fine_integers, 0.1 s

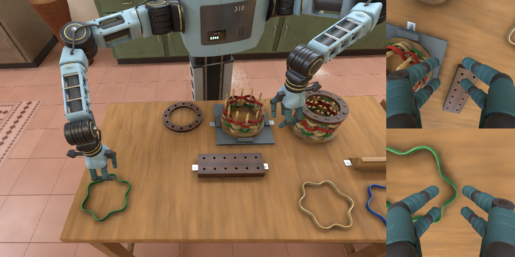R 433 -514 50, 0 0 -100, -98 21 0, 32, tips 19 -24 131, 19 24 131, -19 24 131, -19 -24 131. L 439 106 171, -1 -1 -100, 100 6 -1, 32, tips 19 24 131, 19 -24 131, -19 -24 131, -19 24 131. Base. Camera 894 -263 742, -64 9 -76, 20 98 -5
43260,-51380,4989,-19752,24393,13,3182,1893,-2401,13069,1857,2401,13120,-1857,2387,13095,-1857,-2439,13124,43883,10604,17072,-21498,-22884,169,3153,1881,2379,13105,1857,-2394,13106,-1857,-2384,13137,-1857,2387,13135,0,0,0

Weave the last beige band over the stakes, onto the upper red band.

43261,-51396,4979,-19753,24393,21,3212,1898,-2483,13062,1857,2463,13096,-1857,2463,13085,-1857,-2443,13130,50457,13609,14322,-22403,-22044,-7,3150,1881,2371,13108,1857,-2354,13101,-1857,-2361,13139,-1857,2362,13138,-7,-7,0
